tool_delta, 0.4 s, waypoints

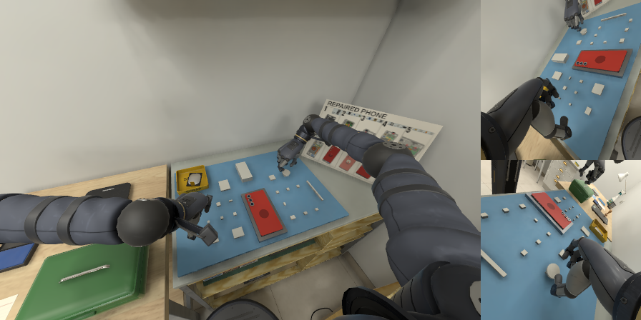R 210 525 507, -3 100 -3, -84 -4 -55, 22, tips 17 21 106, 17 73 108, 6 44 74, -10 40 66, -22 39 60. L -109 443 219, 0 100 0, -29 0 -96, 28, tips 16 -17 107, 16 -77 107, 6 -43 74, -10 -40 66, -21 -39 60. Base. Camera 1458, 0 68 73, 100 0 0

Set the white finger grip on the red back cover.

R500496530502498500499t500500500i500500500m500500499r500500500l500500500 L500500500500500500501t500500500i500500500m500500500r500499499l500500500
